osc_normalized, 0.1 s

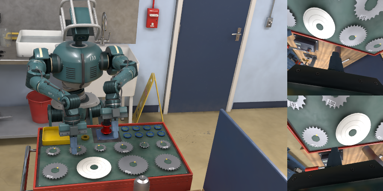R 704 -157 1067, 34 -1 -94, 4 100 1, 0. L 709 21 1120, 52 -3 -85, 6 100 0, 0. Base. Camera 1837 -374 1898, -82 37 -43, 37 93 9

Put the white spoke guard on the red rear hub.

[0.002, 0.000, -0.075, 0.000, 0.000, 0.000, 0.99, 0.012, -0.007, -0.137, 0.000, 0.000, 0.000, 1.00, 0.000, 0.000, 0.000]
